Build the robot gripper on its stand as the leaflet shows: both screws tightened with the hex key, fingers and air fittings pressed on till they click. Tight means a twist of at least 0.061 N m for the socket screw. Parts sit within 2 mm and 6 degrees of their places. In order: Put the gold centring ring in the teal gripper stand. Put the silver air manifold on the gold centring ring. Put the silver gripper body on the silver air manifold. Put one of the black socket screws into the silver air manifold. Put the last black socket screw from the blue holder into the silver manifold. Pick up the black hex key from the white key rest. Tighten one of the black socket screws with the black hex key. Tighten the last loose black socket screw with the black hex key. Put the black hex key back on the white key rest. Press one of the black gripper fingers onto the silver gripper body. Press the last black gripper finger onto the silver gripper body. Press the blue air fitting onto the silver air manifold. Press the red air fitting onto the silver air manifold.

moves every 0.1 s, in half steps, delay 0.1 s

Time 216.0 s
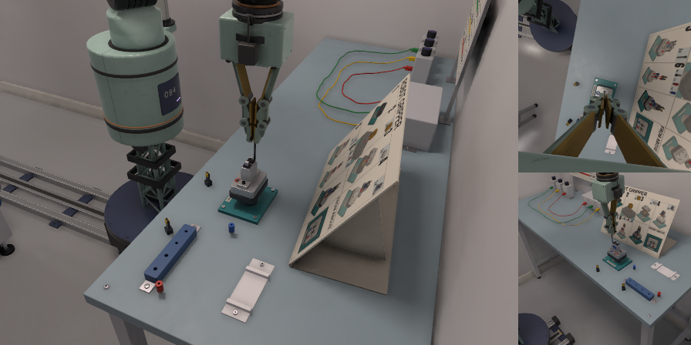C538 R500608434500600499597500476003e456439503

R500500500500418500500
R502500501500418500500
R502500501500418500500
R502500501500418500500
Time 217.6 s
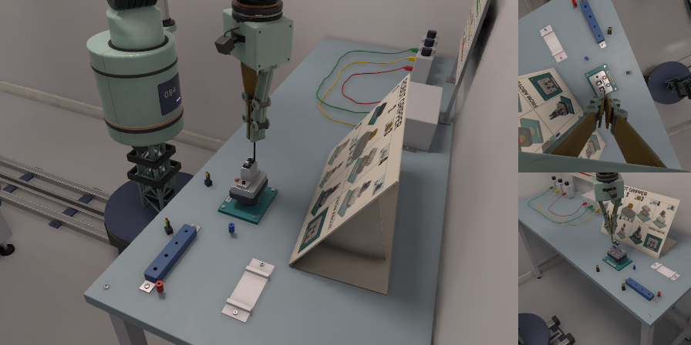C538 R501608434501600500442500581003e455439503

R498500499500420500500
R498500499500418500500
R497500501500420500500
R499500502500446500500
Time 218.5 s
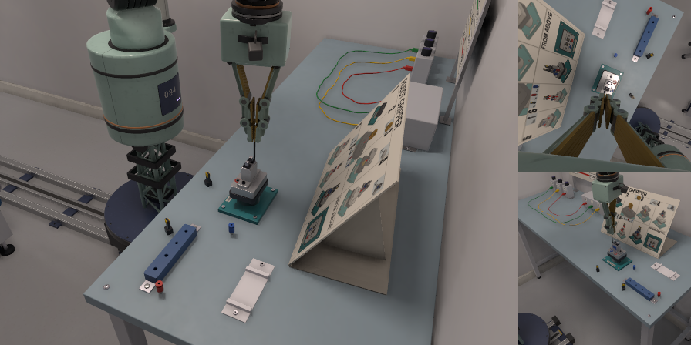C538 R500609434500600501401500517003e455439503

R500510500
R500510500500498500500
hold
hold
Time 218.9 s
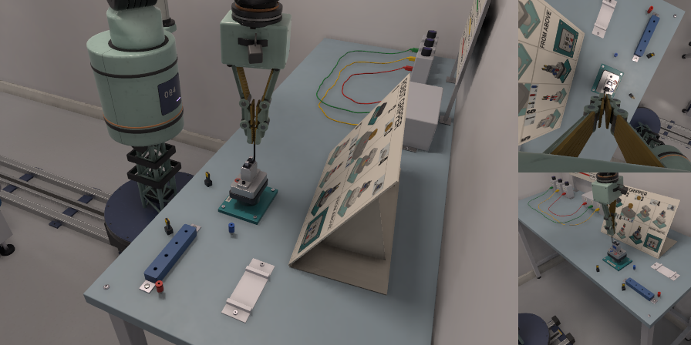C538 R500610434500600501401500517003e456440502

R502502501500536500500
R502502501500570500500
R500502500500584500500
R501502498501584498500
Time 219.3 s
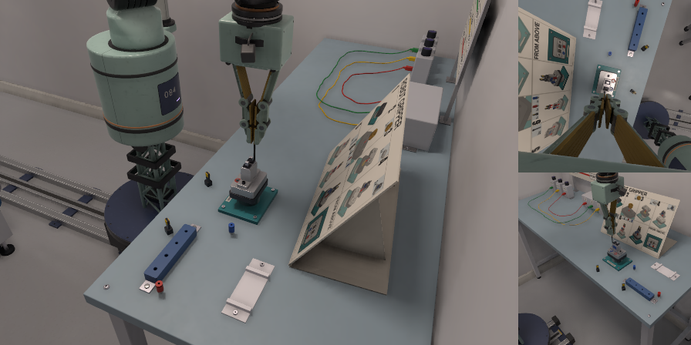C538 R501610435500600500408500540003e456440502

R501502498501584498500
R501502498500584500500
R500502500500582500500
R500502500500580500500
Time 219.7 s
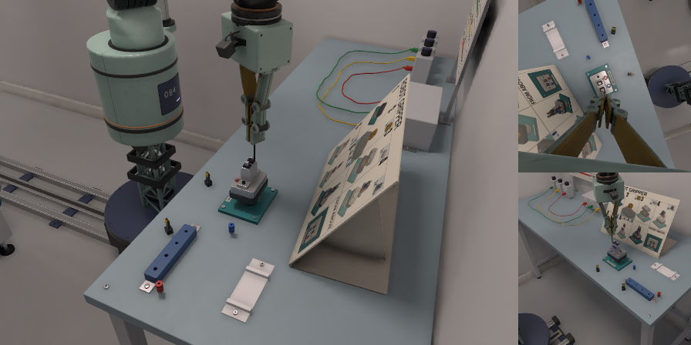C538 R501610434501600500449500586003e456440502

R500502500500580500500
R501502498500582500500
R501502498500582500500
R500502500501580498500
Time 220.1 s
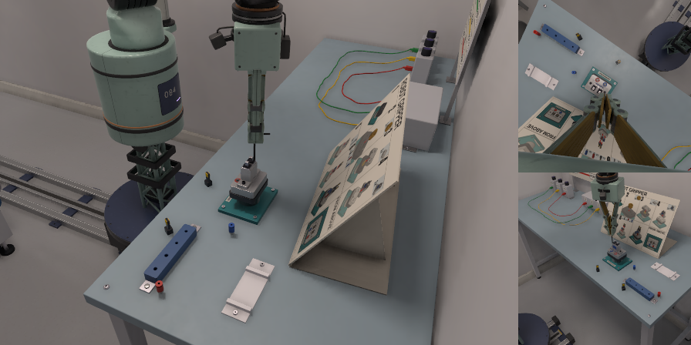C538 R501610434500600499507501600003e456440502

R500502500501580498500
R500502500500582500500
R500502500500580500500
R500502500500580500500
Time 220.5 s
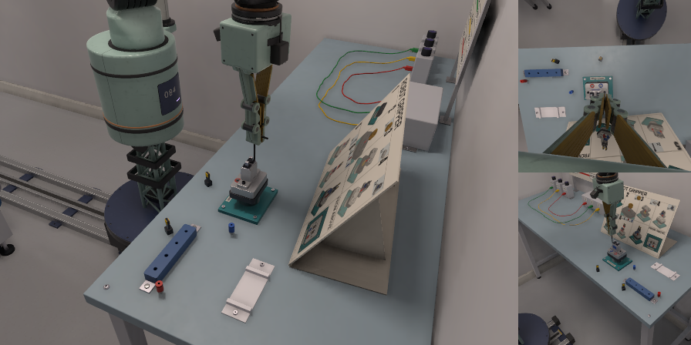C538 R501610434500600499562500578003e456440502

R498502499501580498500
R498502499501582498500
R498502499500582500500
R500502500500582500500
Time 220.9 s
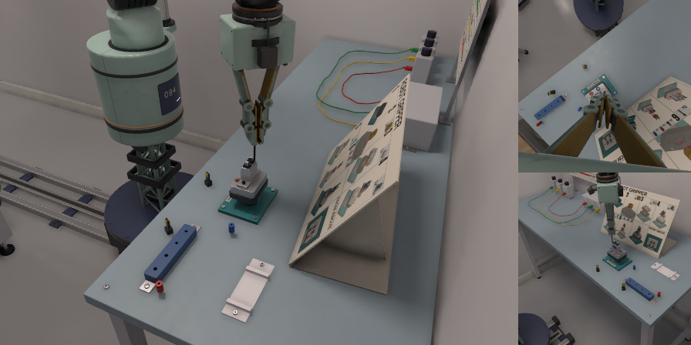C538 R501610434500600499595500530003e456440502

R500502500500580500500
R498502499500580500500
R498502499500580500500
R498502499501582498500
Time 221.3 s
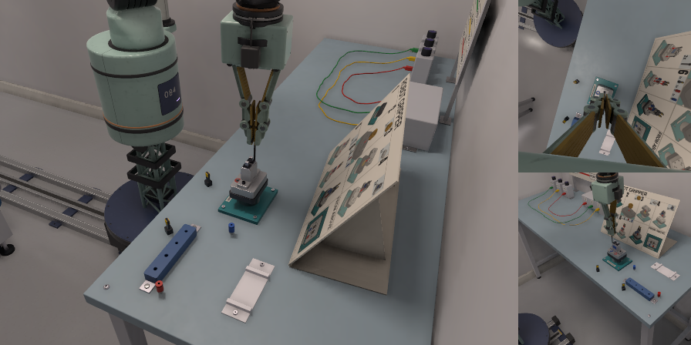C538 R500610434499600499595500470003e456440502

R500502500501584498500
R499502502500584500500
R501502503499584502500
R499502502500582500500
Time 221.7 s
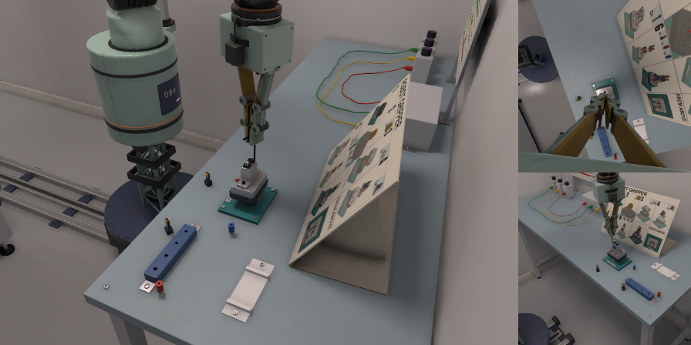C538 R500610434500600500561500420003e456440502

R500502500501582498500
R500502500501584498500
R500502500500584500500
R500502500500584500500
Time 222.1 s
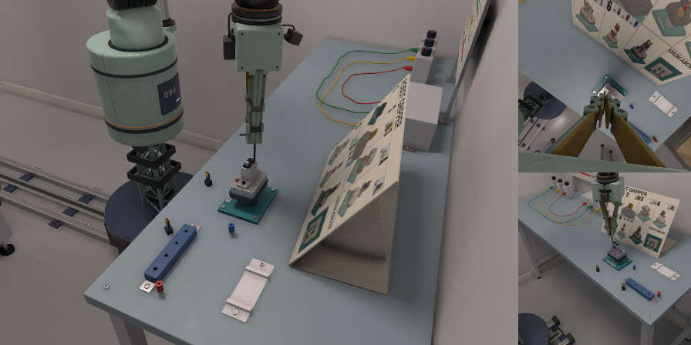C538 R500610434499600500503500400003e456440502

R500502500500584500500
R500502500500582500500
R502502501500566500500
R500502500500542500500
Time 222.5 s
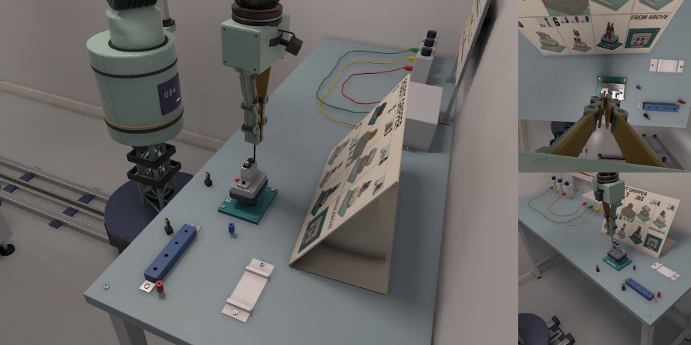C538 R500610434499600501445500417003e456440502

R500496500
R500490500500496500500
R500488500500464500500
R500492500498434499500
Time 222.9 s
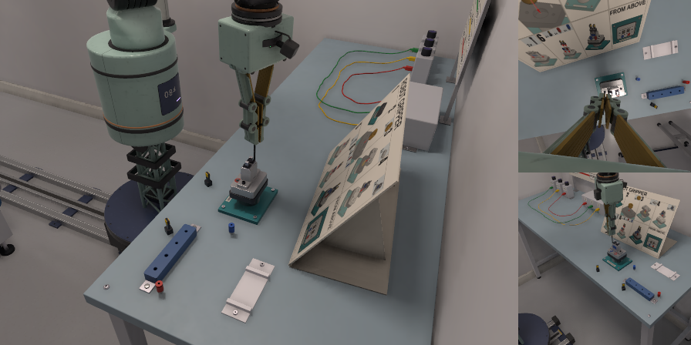C538 R500609434500600501431500427003e456440502

R501500498500418500500
R501500498500416500500
R501500498500416500500
R498500499500416500500
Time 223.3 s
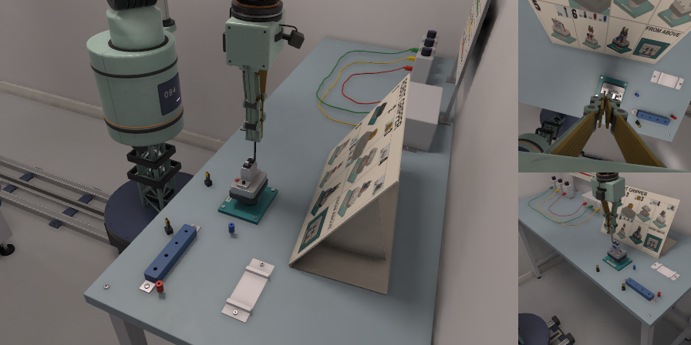C538 R500608434499600500479500402003e456439503

R498500499500418500500
R501500498500418500500
R501500498500418500500
R501500498500420500500
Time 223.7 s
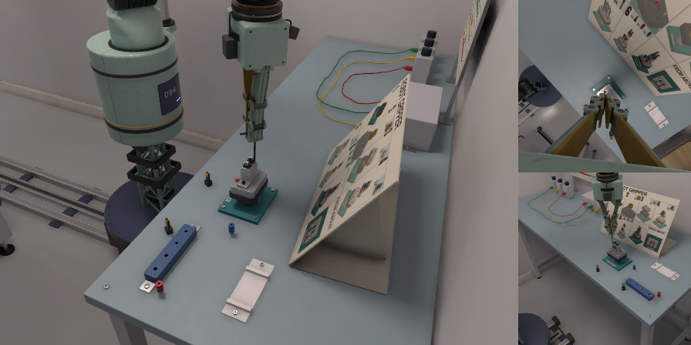C538 R500608434500600500540500408003e455439503

R500500500500420500500
R502500501500418500500
R503500499500418500500
R501500498500418500500
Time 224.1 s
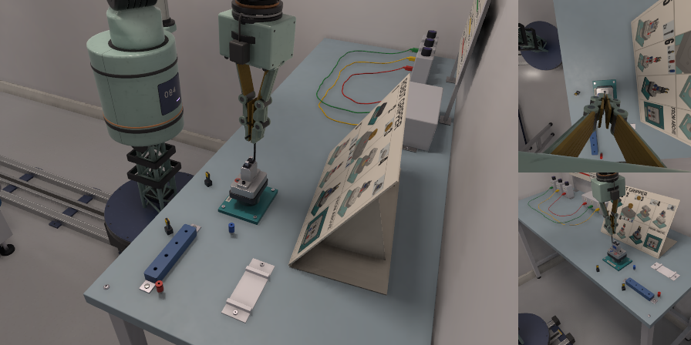C538 R500608434500600500585500447003e456439503

R500500500500418500500
R500502500498418499500
R502500501498420499500
R502500501500420500500
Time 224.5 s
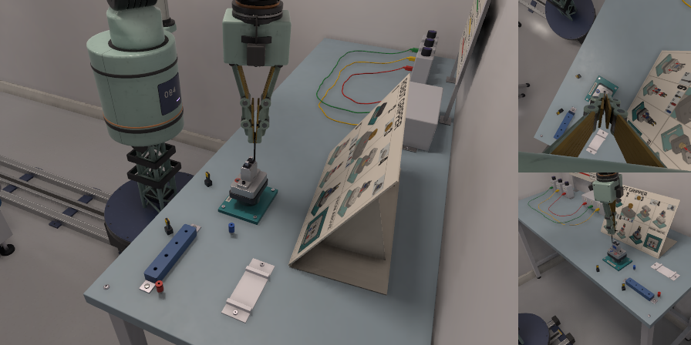C538 R500609434500600499600500505003e455439503

R502500501500418500500
R500500500500418500500
R499500502500420500500
R502500501500420500500
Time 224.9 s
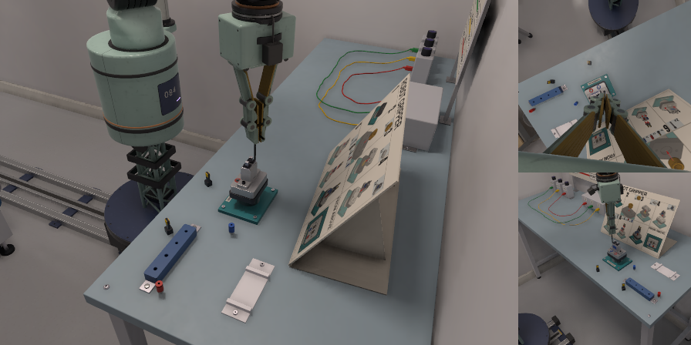C538 R501609434501600499579500561003e455439503

R502500501500418500500
R500500500499418502500
R499500502500418500500
R499500502500418500500
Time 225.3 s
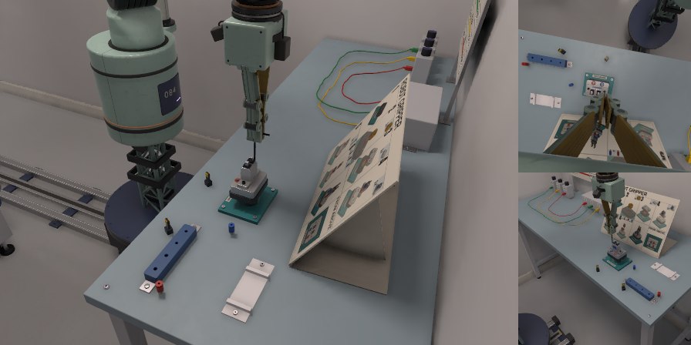C538 R501609434501600500531500595003e455439503

R499500502500420500500
R500500500500426500500
R500502500500452500500
R500500500500482500500
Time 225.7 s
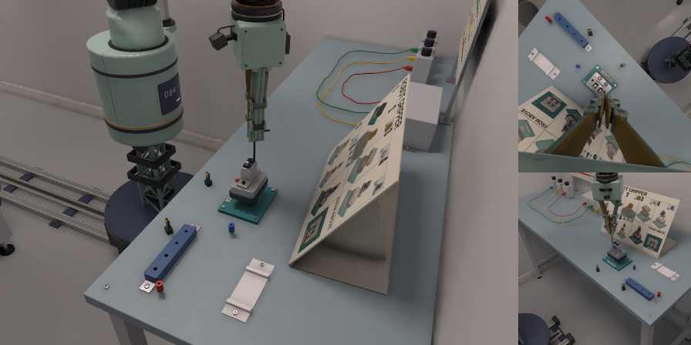C538 R501609434501600500473500596003e455439503

hold
hold
R500506500500500500500
R500510500
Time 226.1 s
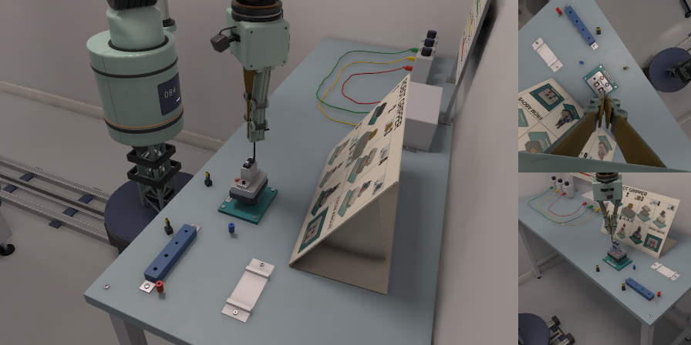C538 R501609434501600500465500594003e455439503

R501510498
R500504500
hold
hold
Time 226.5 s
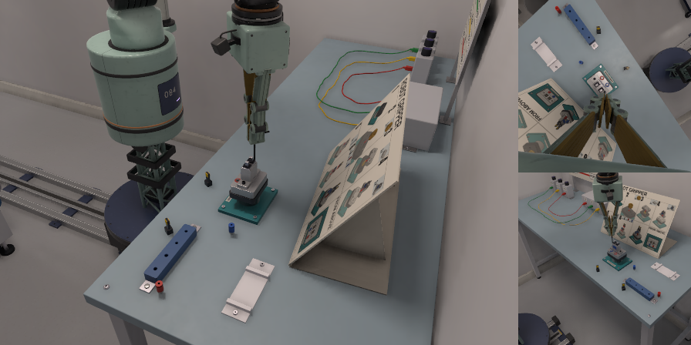C538 R501610434501600500465500594003e456440502

R500502500500534500500
R500502500500568500500
R501502498500582500500
R501502498500582500500
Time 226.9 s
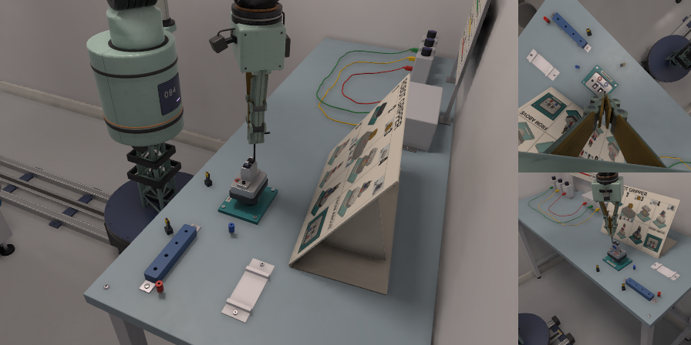C538 R501610434501600500488500599003e456440502

R500502500501582498500
R500502500499580497500
R498502499498580499500
R501502498500580500500
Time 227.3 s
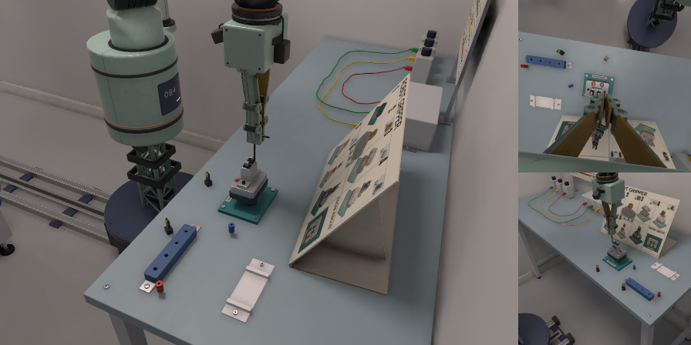C538 R501610434501600499547500588003e456439502

R501502498502580501500
R498502499500582500500
R498502499498582499500
R498502499499580497500
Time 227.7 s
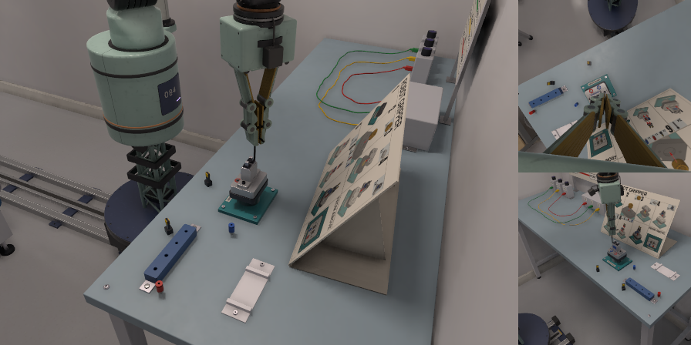C538 R501610434500600499589501546003e456440502

R500502500501580498500
R500502500502580501500
R500502500500582500500
R500502500500582500500
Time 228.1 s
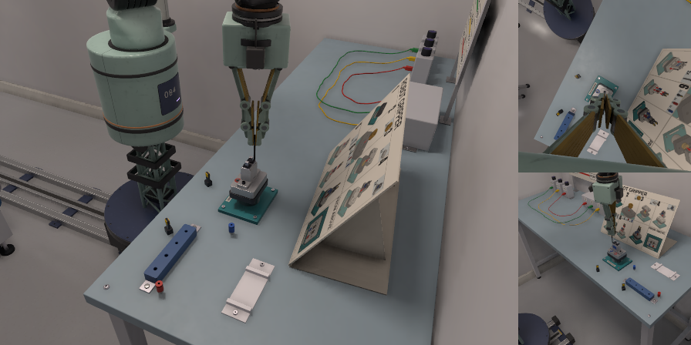C538 R500610434500600499599500488003e456440502

R498502499501584498500
R499502502501584498500
R499502502500584500500
R499502502500584500500
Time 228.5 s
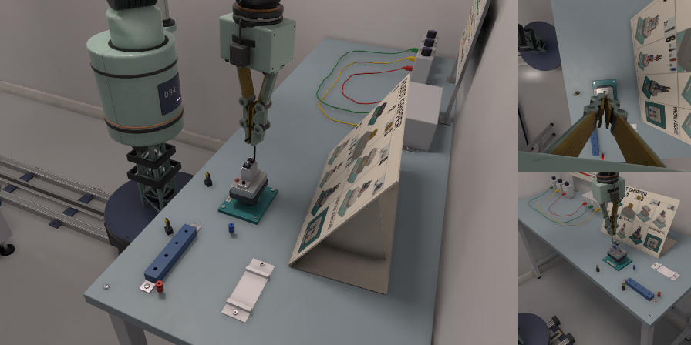C538 R500610434499600499574500433003e456440502

R500502500501582498500
R500502500501582498500
R500502500501584498500
R502502501500584500500
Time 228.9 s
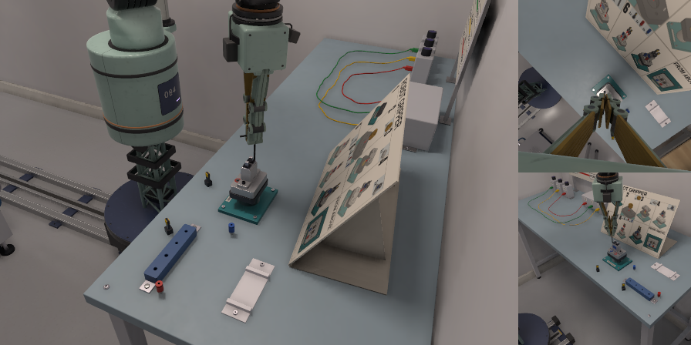C538 R500610434499600500522500402003e456440502

R502502501500584500500
R502502501500584500500
R500502500498582499500
R500502500499568497500
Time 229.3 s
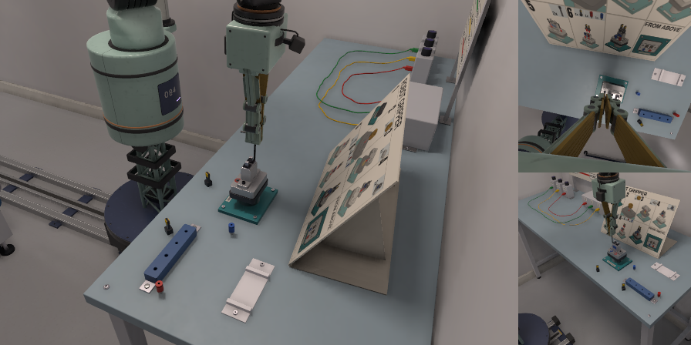C538 R500610434498600501461500408003e457440502

R500502500499548497500
R500498500500522500500
R503490499499500502500
R501488498499470502500
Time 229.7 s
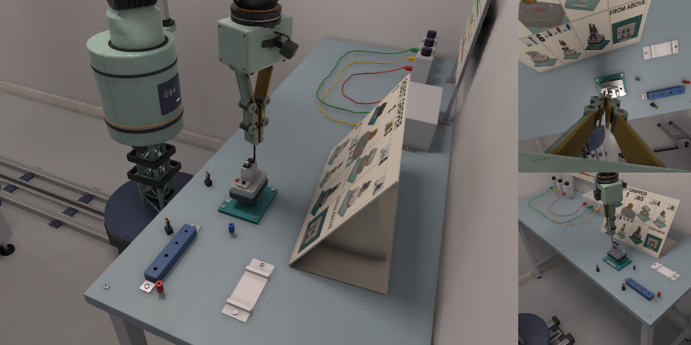C538 R500610434500600501430500428003e456440502

R501490498500438500500
R498498499500420500500
R498500499500416500500
R500500500500416500500
